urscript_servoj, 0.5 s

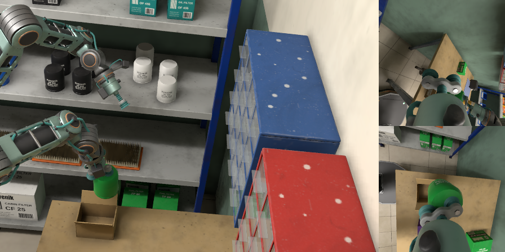R joints 140 3 58 97 40 -33 83, 516 45 239, 20 23 -95, 91 32 26, 0. L joints 152 -2 -46 114 -70 -6 -157, 552 314 289, 64 -45 -62, 16 -71 68, 40. Torso joints 620. Camera 682 -951 1324, 5 76 -65, 99 2 11
servoj([2.4387, 0.0539, 1.0108, 1.6917, 0.7058, -0.5682, 1.4442]) # right
rq_move(255) # right
servoj([2.6475, -0.0412, -0.7997, 1.9958, -1.2283, -0.0989, -2.7409]) # left
rq_move(0) # left
set_torso([0.620])

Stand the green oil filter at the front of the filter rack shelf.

servoj([2.2308, -0.0307, 0.9946, 1.2563, 0.5289, -0.6794, 1.2791]) # right
servoj([2.5775, 0.0193, -0.6217, 2.0751, -1.2455, 0.2159, -2.8194]) # left
